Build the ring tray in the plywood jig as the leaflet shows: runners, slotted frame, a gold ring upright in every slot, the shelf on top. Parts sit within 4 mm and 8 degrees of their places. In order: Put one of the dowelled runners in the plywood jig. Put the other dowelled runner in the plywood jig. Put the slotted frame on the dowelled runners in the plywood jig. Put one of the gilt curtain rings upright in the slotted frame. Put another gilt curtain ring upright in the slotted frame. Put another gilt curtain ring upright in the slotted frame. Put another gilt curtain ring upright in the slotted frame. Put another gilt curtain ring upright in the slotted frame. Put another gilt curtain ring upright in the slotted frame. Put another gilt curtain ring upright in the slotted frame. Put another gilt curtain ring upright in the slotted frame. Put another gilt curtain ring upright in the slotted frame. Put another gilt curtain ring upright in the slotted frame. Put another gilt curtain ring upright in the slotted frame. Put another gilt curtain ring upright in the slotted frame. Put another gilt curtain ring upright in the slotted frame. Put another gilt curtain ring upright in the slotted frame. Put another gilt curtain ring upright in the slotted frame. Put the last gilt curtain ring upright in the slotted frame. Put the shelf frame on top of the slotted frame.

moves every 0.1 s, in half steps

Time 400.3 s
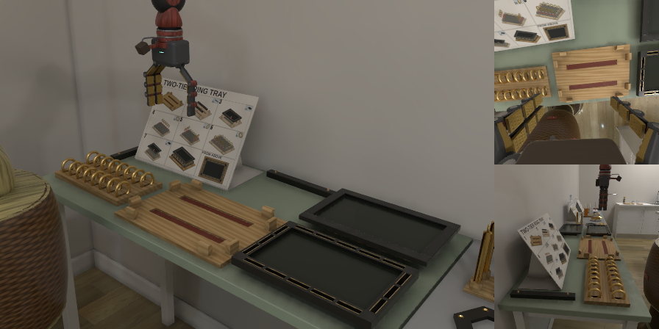C521 R449591567500600500573500432132e364475527

R497498499500500500460
R490502512500500500460
R480510531499500498460
R463524559498498496500
R447536586498498496460
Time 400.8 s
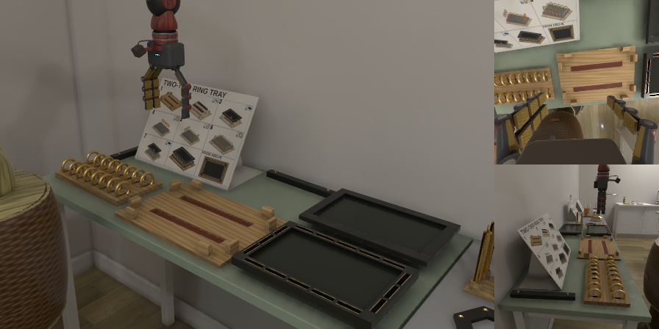C521 R444595576501600499574498432118e364475529

R438542602498496496460
R434544608498496496460
R434544608498496496460
R434544608499498498460
R434544608501498497460
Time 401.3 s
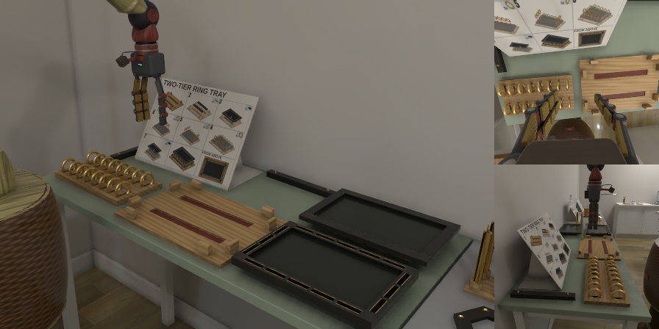C521 R428607603504600495575493434072e366478541

R435546610501496497460
R436546607501496497468
R436544607499496498500
R436544607498498496500
R437544609500498496500
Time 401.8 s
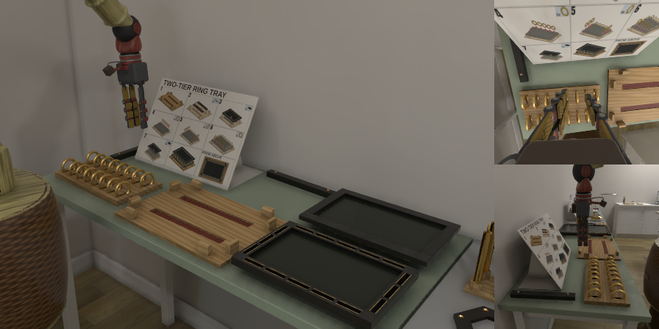C521 R411619632508599492576488436036e367486560

R437546609501496497500
R436546607501496497500
R436544607501498497500
R438544606501498497500
R441546609499496498500
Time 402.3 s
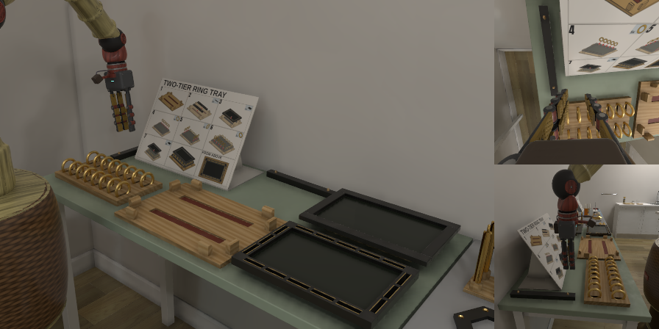C521 R395631660512599490577485439036e364498582

R447550611498496496500
R473556606
R509562601
R536558578
R540542551
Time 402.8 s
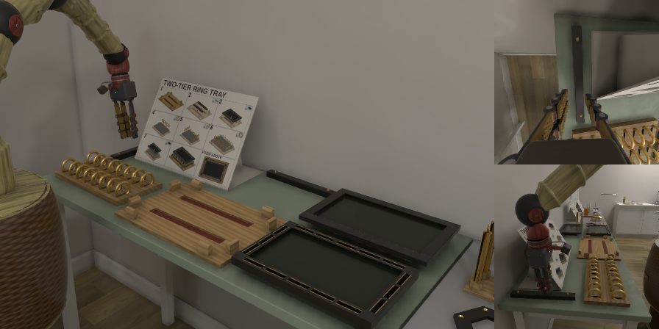C521 R394646684513598488578482440036e364519604

R529522526504498498500
hold
hold
hold
hold
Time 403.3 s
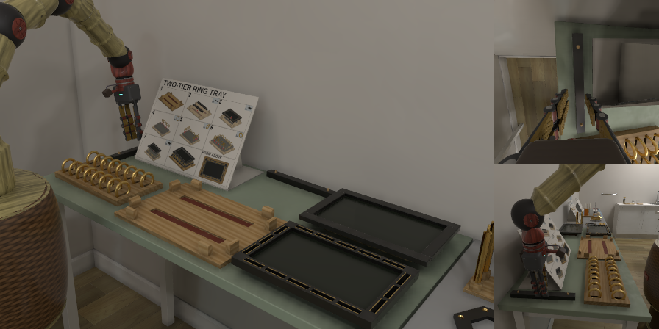C521 R396648686514598489578482440036e365523607

hold
R504496498
R503494496
R503492496
hold
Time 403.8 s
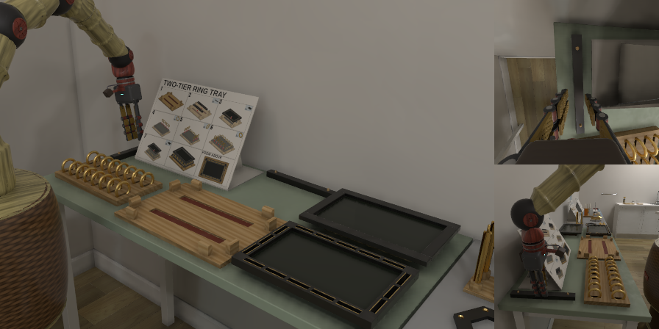C521 R397648687514598489578482440036e366523606

hold
hold
R503508492
R504520487
R507532483
R507532487
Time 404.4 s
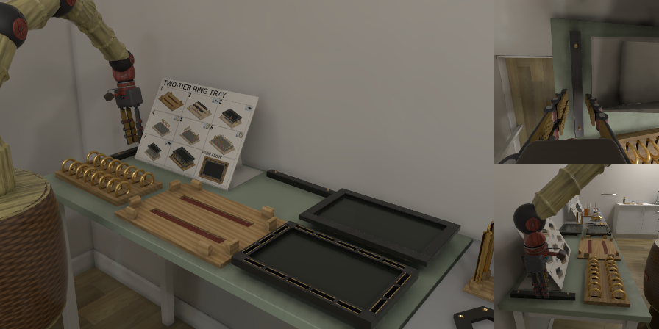C521 R398652685514598489578482440036e366525607

R504528491501500502500
R504520494
R502508495
R500502496
hold
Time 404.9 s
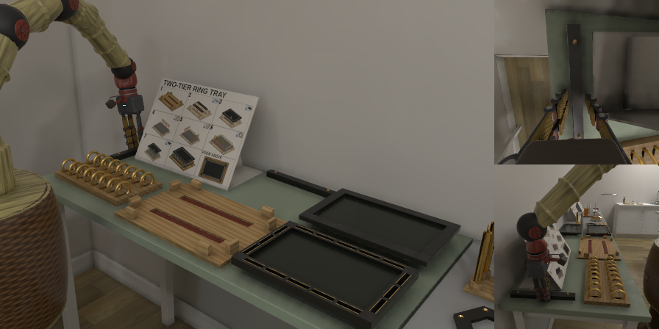C521 R398657684513599489578483440036e367527608

R501496497500500500474
R501496497
hold
hold
hold
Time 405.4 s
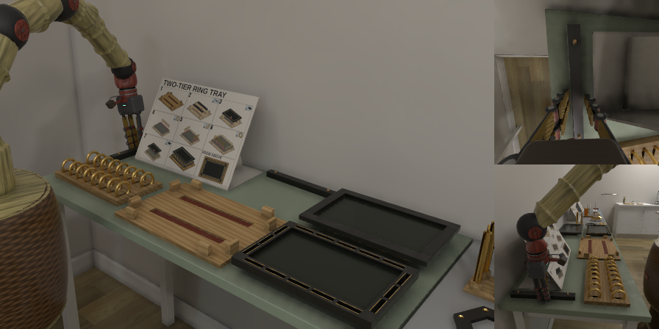C521 R398657684513599489578483440028e367527608

hold
hold
hold
hold
hold
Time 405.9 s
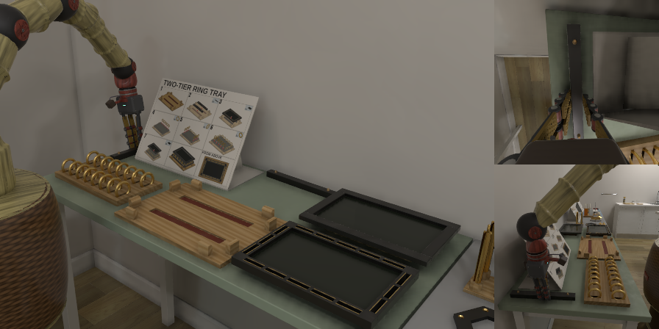C521 R398657684513599489578483440024e367527608

hold
hold
R498496496
R497496495
hold
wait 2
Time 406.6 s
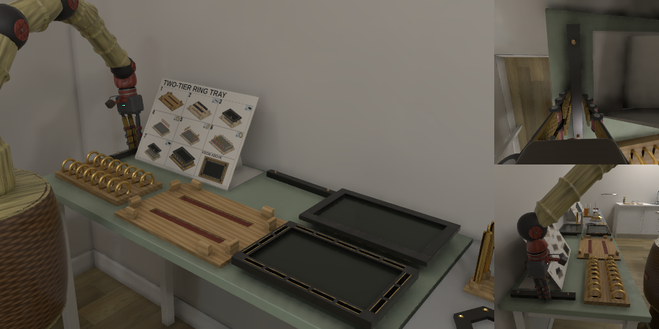C521 R398657684513599489578483440023e367527608

R497476499
R494450501
R486416503
R477402494
R458418470
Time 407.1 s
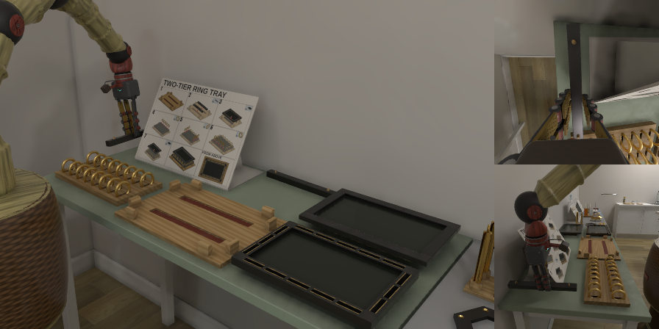C521 R395641684514599490578483440023e365519604

R442450440
R431478418
R429490410500502500500
R438496406501512502500
R452498406499522503500
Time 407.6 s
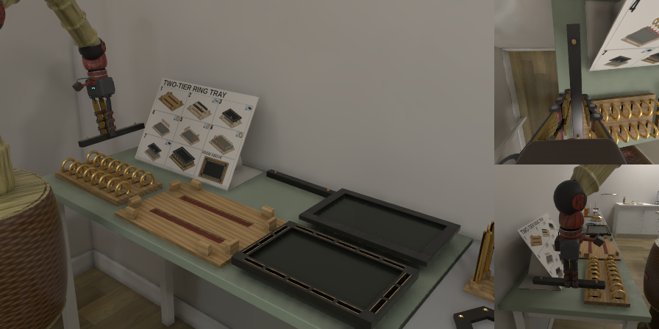C521 R378638663513599490575484436023e356504590

R473496417500530504500
R489498429500536504500
R501498441502540504500
R509498448502540504500
R512496453504540503500
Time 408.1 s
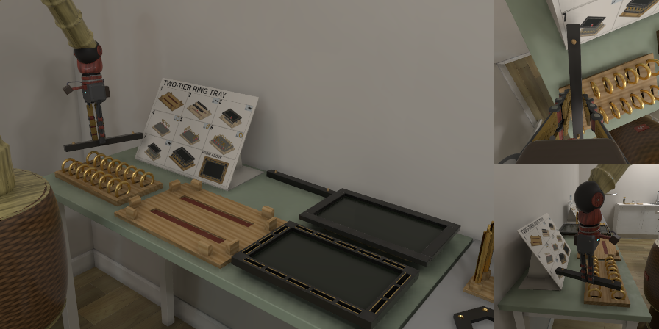C521 R377638647507599489551487415023e356497580

R516496456504540503500
R517498458504540503500
R519498459504540503500
R517498460504540500500
R517496460504540500500
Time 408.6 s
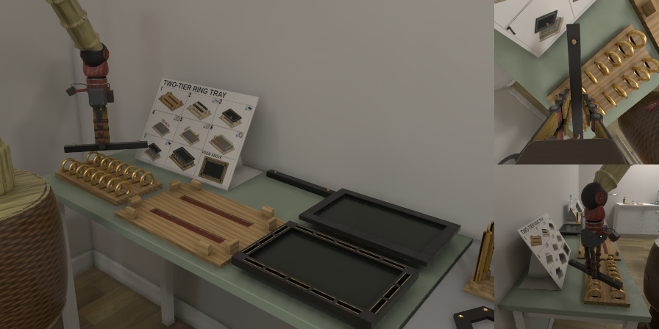C521 R381638637502600491518491402023e359494573

R517498458504538500500
R517498460504538500500
R518498461504540500500
R518496461504540498500
R519496459504540498500
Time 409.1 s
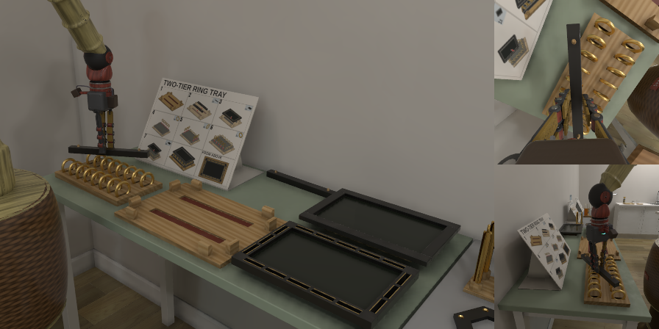C521 R386639627499600495483495402023e362491566

R519498459504540498500
R517498460504540500500
R517498460504538498500
R517498460504538498500
R518498461503538496500
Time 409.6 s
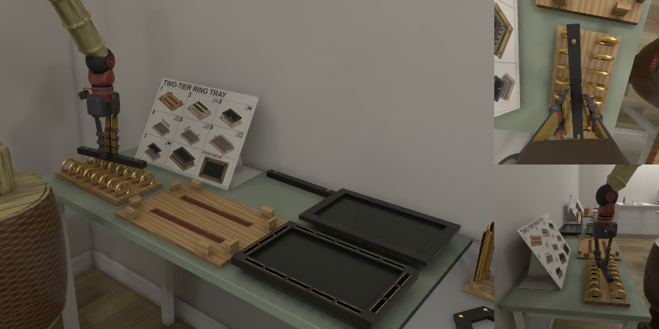C521 R390639619499600499453498412023e363488559

R516496465504534498500
R512496471502528499500
R507496483502516499500
R503498492499506498500
hold
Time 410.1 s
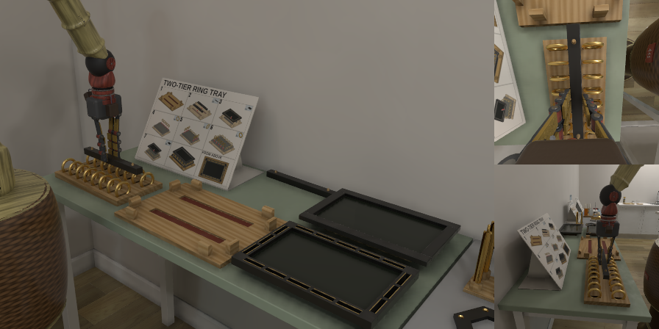C521 R392639613500600500436500423023e363487555

hold
hold
B500495500
B500485500
B500474500
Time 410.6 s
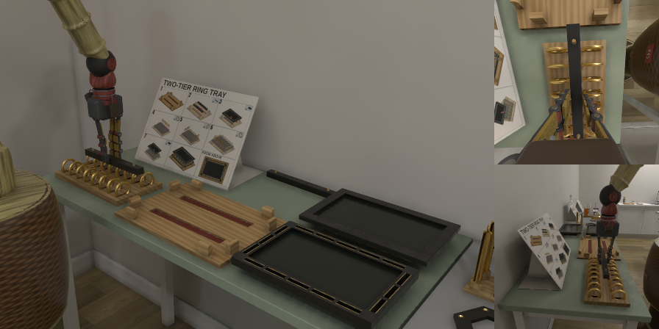C521 R395639611501600499436500423023e365487554

B500463500
R504496494503500501500 B501454500
R501496497 B501446500
B501439499
B500433499
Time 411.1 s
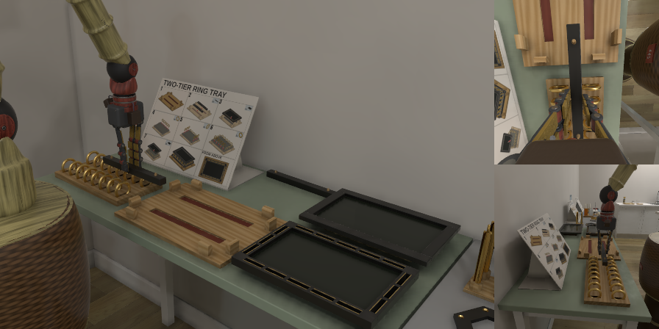C521 R415639593500600500436500423023e383487537

B501429499
B501428500
B501428500
B500430500
B500434499
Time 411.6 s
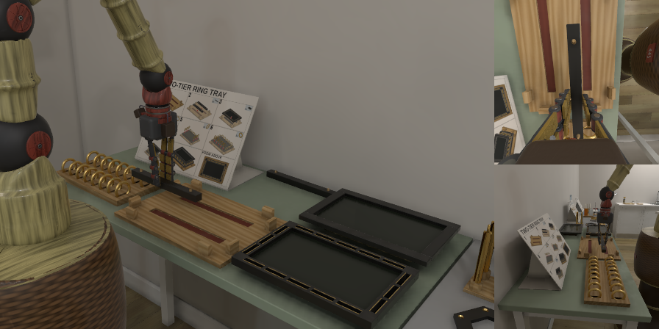C521 R442639568500600500436500423023e409487513

B501440499
B501447500
B500456500
B500465500
B500476500
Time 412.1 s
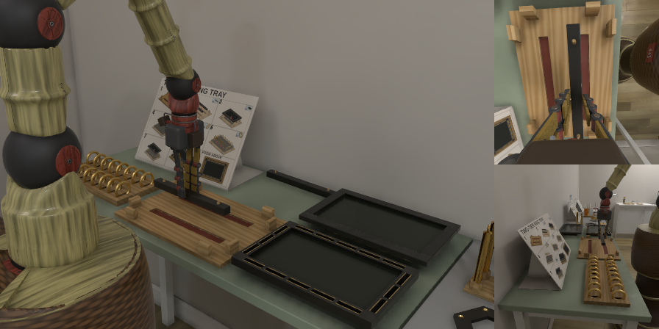C521 R459639552500600501436501423023e428487495

B500487500
hold
hold
hold
hold
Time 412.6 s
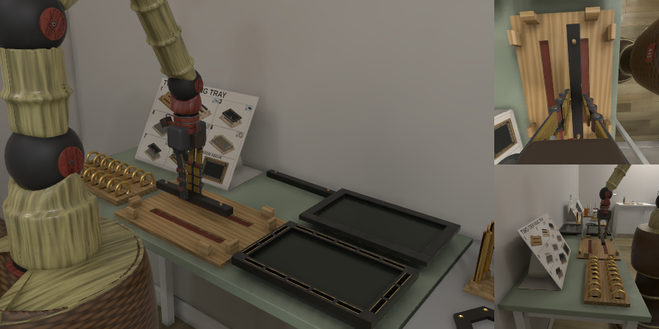C521 R460639551500600500436500423023e430487493

hold
hold
hold
hold
R492516493505500497500
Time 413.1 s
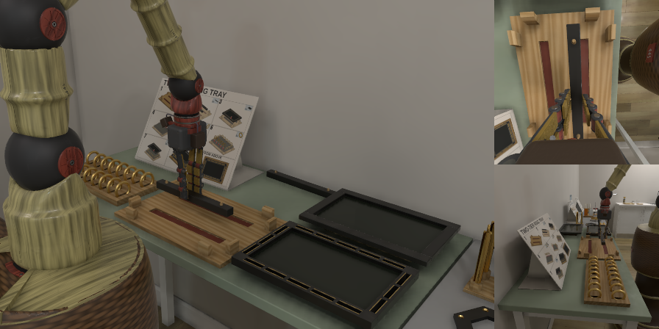C521 R460639551500600501436501423023e430487493

R484536486511500495500
R480546483512498494500
R484540486514498493500
R482534482520500490500
R483528480523500488500
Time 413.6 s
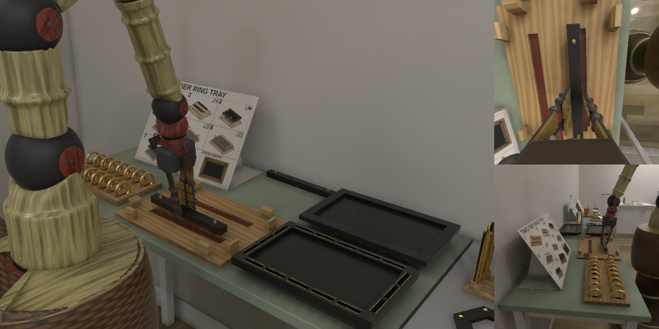C521 R456650548508599514437516424023e429489493

R486520482516500492500
R495516489
R502510495499500498500
R505506493498500496500
R503502492498500496500
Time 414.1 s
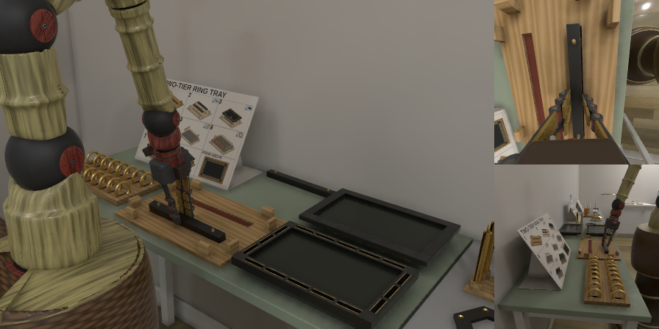C521 R455654546511598518438521425023e428492492

R499502494496500497500
R498500496490500503500
R502502499485500510500
R504504503478500518500
R505506504476500519500
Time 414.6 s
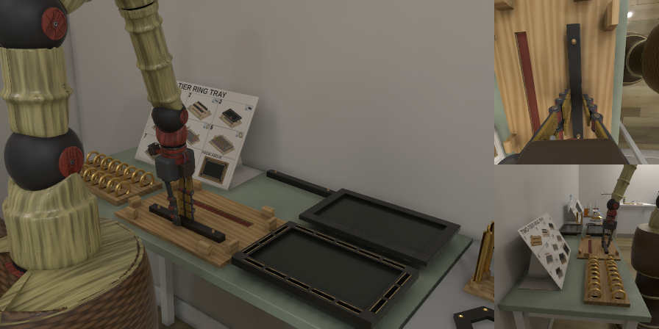C521 R455656546503600505437506423023e431493498

R501502502484500513500e524510537
hold
hold
hold
R501496497
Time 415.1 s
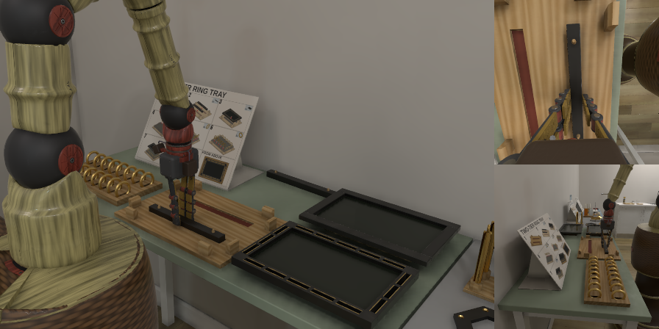C521 R455656546500600500437500423023e434493502

R502496499
hold
hold
hold
R499498498502500499517
hold
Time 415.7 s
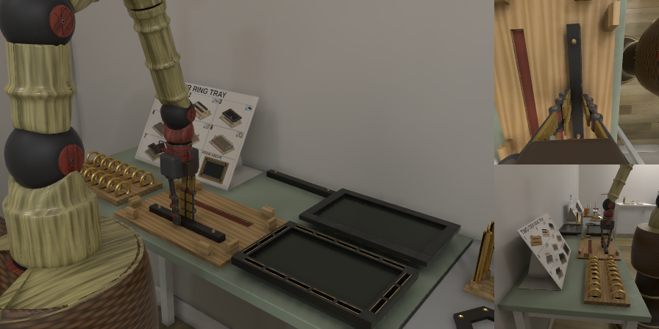C521 R455656547500600501437501423023e434493502

R501496497500500500500
hold
hold
hold
hold
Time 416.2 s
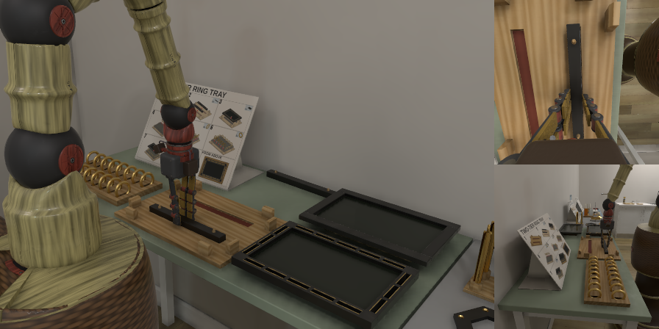C521 R455656547500600500437500423026e434493502

hold
R499498498
hold
hold
hold
R500476496
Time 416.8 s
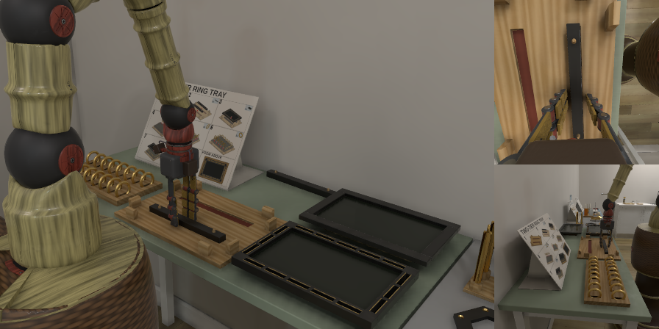C521 R455656547500600500437500423040e434494502

R504454498
R526444516502500499500
R550454537502500499496
R578474564504502498500
R592492579504502495500
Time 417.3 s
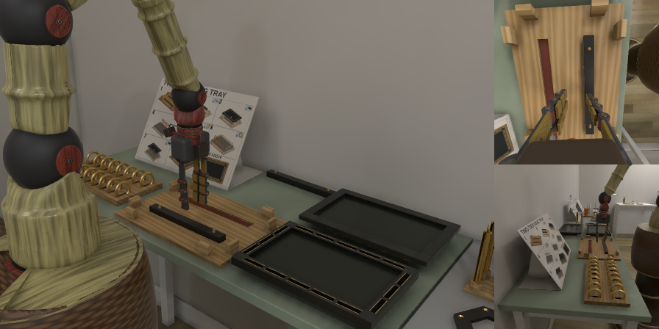C521 R464646554501600502436502423040e435491500

R598500582504502495500
R597500580506500495500
R596498579506500495500
R596498577506502495500
R597498580508502494500
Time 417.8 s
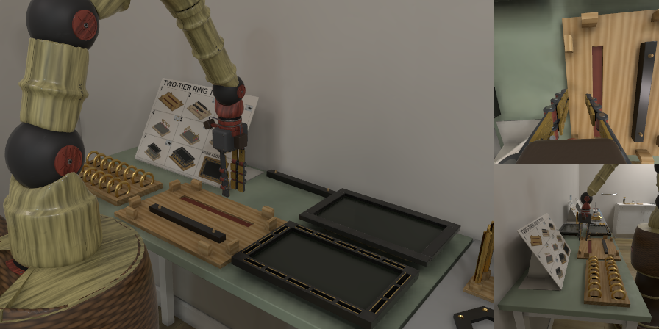C521 R489646575503600505436506424036e448500511

R599500580507502492500
R597500580505502493500
R598500582506502495500
R598500582506500495500
R599500580508500494500
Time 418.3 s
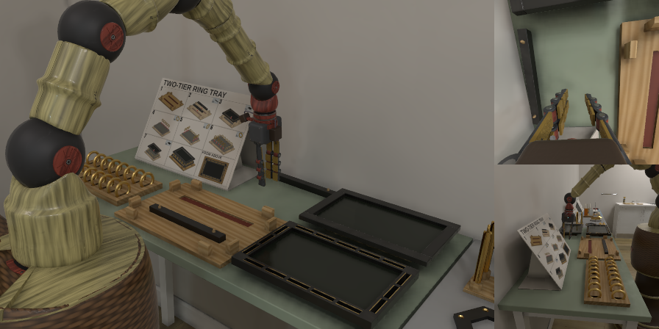C521 R515647597507599509435511425036e460514522

R594498578508502494500
R589498573506502495500
R570498558506502495500
R549500538504500495500
R523496518
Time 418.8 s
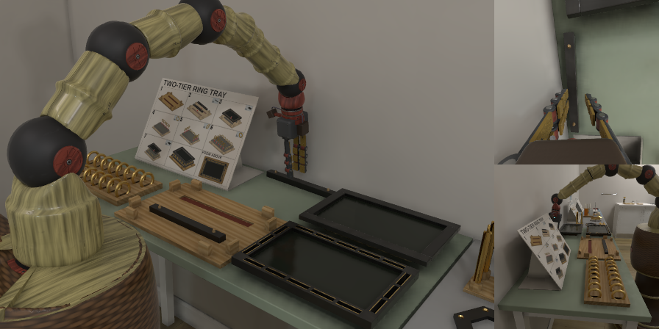C521 R534648613510599512434516426036e470530531

R506494504503500496500
hold
hold
R502510499500498500500
R504522503
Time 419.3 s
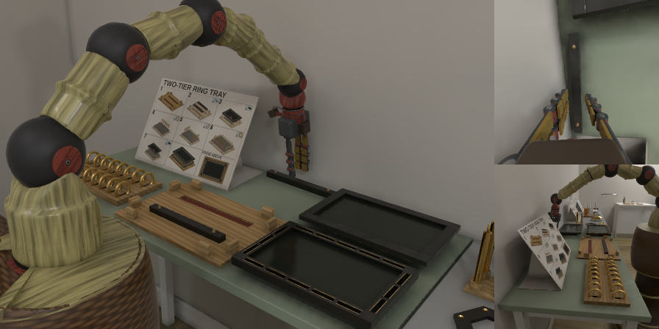C521 R536648615512598513435518426036e470531531

R505532504
R505530504
R503526501
R503518501
hold
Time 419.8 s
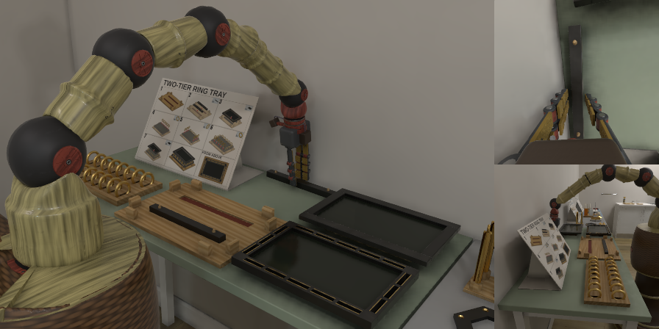C521 R537656616511599513435517426036e472537533

hold
hold
R500498496500498500474
hold
hold
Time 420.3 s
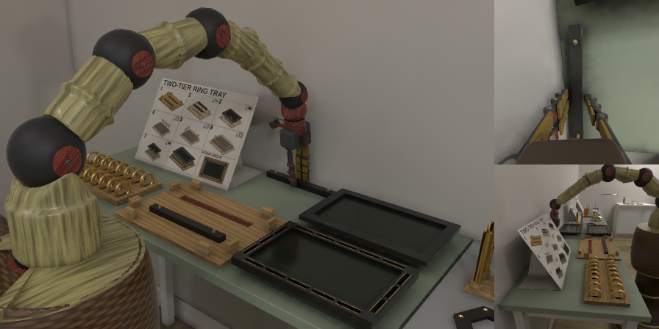C521 R537657616511599513436517425036e472537533

hold
hold
hold
hold
hold
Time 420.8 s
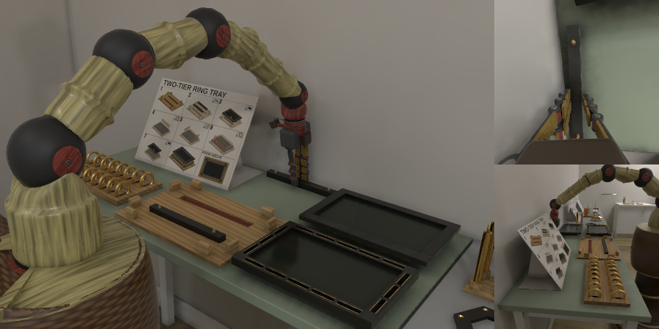C521 R537657616511599513436517425024e472537533

hold
hold
R497478495
R492456488
R480432474
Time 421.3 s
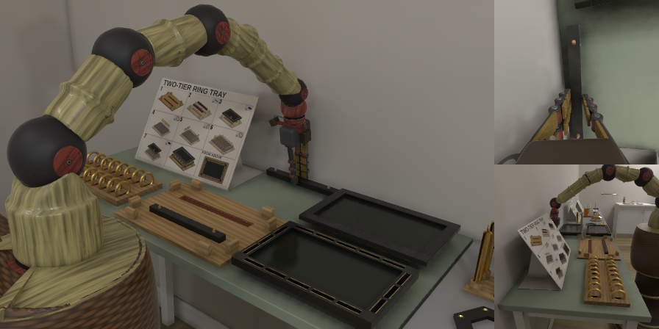C521 R537655616511599513436517425023e471534532

R464428456
R447448435
R437474420
R431494414
R431496414
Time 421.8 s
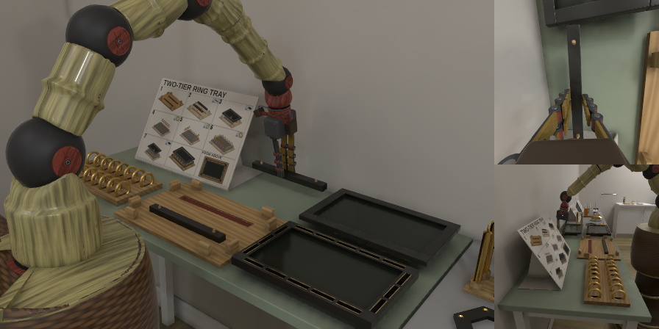C521 R523644599512598514436518425023e462514521

R431498414
R428498413
R421498421497500504500
R413500430494500505500
R406500447489498510500
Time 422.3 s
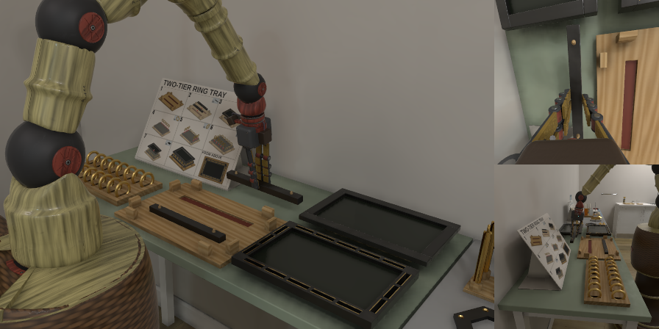C521 R506644581511598513436517425023e452501510

R399502462488498511500
R400504477486498512500
R406506483486498512500
R430500491489498510500
R454500494493498508500
